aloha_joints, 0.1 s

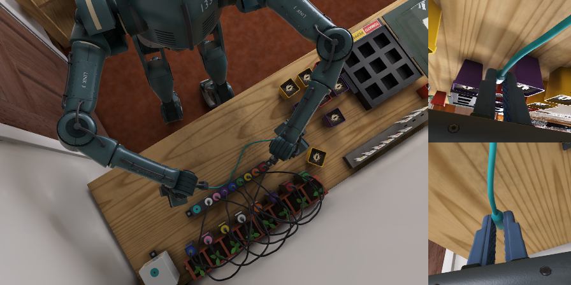R joints 99 26 -117 78 90 -87 -35, 535 -226 68, -2 -37 -93, 100 -6 1, 11. L joints 99 24 -120 78 90 -103 -21, 492 271 83, -21 60 -77, -94 -33 0, 10. Torso joints 372. Base. Camera 563 -93 1040, -13 7 -99, 34 94 2
[1.725, 0.420, -2.102, 1.358, 1.575, -1.797, -0.364, 0.09, 1.724, 0.448, -2.038, 1.363, 1.567, -1.514, -0.616, 0.10, 0.372, 0.000, 0.000, 0.000]

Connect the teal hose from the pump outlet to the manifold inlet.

[1.765, 0.401, -2.019, 1.336, 1.660, -1.810, -0.326, 0.00, 1.771, 0.561, -1.979, 1.416, 1.640, -1.530, -0.572, 0.00, 0.371, 0.000, 0.000, 0.000]
